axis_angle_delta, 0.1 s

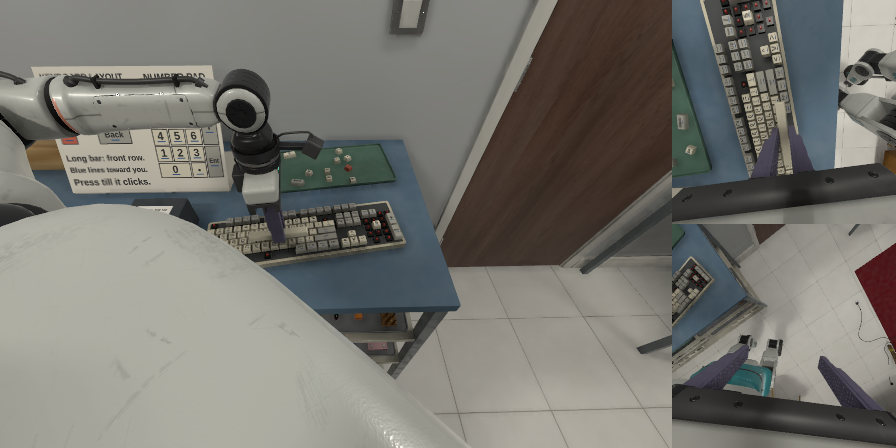R 314 -199 1266, 0 0 -100, 0 -100 0, 128. L 308 362 929, 1 -1 -100, -66 -76 0, 17. Base. Head 41 49. Camera 128 52 1338, 50 43 -75, 66 -75 0

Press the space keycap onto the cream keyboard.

right position: 0.1 -0.1 -0.1; rotation: 0.98 0.15 -0.12 0.1
left position: 0.1 -0.1 0.0; rotation: 0.51 0.86 -0.06 0.2; gripper: 0.9
base: -1.8 -0.1 2.9
